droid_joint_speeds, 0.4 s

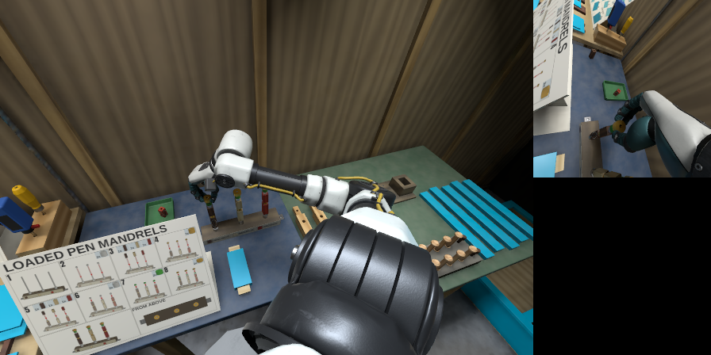R joints -5 55 120 50 -66 11, 428 -371 1007, 0 0 -100, 97 25 0, 16, tips 16 32 124, 24 62 126, 6 63 125, -10 41 57, -22 41 52. Torso joints 447. Base. Head -58 45. Camera 34 -75 1552, 38 -60 -71, -85 -53 0

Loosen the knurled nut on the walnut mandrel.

[0.61, -0.16, -0.59, 1.11, -0.72, -2.03, 0.99, 0.000, 0.000, 0.000, 0.000, 0.000, 0.000, -0.001, -0.002, -0.002, 0.000, 0.004, -0.003, -0.001, 0.002, -0.002, 0.000, 0.000, 0.000, 0.000, 0.00, 0.00]
